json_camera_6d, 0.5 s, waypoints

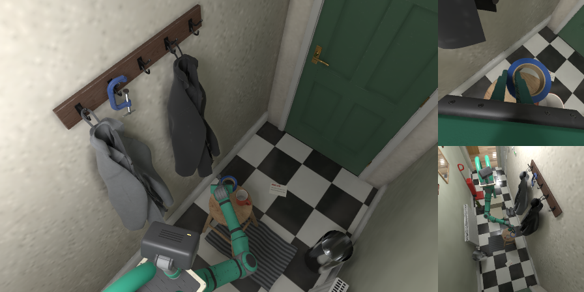R 17 242 1942, 1 -8 100, 100 -2 -1, 20. Camera 2482, -1 -51 -86
{"arm": {"position": [0.017, 0.242, 1.942], "rotation": [-0.022, -0.996, -0.085, 1.000, -0.021, -0.012], "gripper": 0.020}}

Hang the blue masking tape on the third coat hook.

{"arm": {"position": [0.002, 0.158, 1.765], "rotation": [-0.087, -0.975, -0.204, 0.994, -0.098, 0.045], "gripper": 0.000}}
